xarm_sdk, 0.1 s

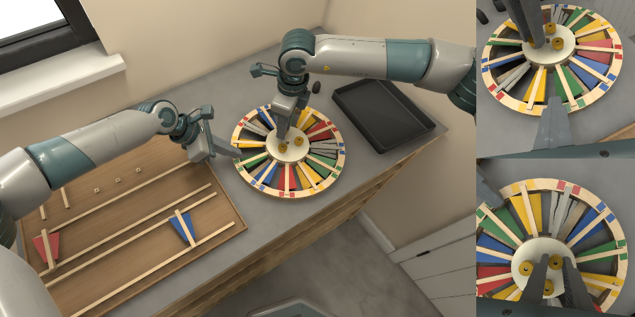R 659 -105 922, 0 0 -100, 73 -69 0, 24. L 639 40 904, -4 -62 -79, -100 6 0, 0. Base. Camera 248 128 1549, 50 -12 -86, -28 -96 -3
right.set_servo_cartesian([659.3, -105.4, 922.1, -179.9, 0.1, 46.6])
right.set_gripper_position(162)
left.set_servo_cartesian([638.6, 40.3, 903.8, 179.9, -38.2, -93.3])
left.set_gripper_position(0)
base.move(0.0, 0.0, 0.0)

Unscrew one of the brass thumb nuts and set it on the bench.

right.set_servo_cartesian([660.0, -105.1, 921.7, -179.8, 0.1, 46.6])
right.set_gripper_position(262)
left.set_servo_cartesian([638.9, 40.7, 899.5, 179.9, -37.9, -93.3])
base.move(0.0, 0.1, 0.0)
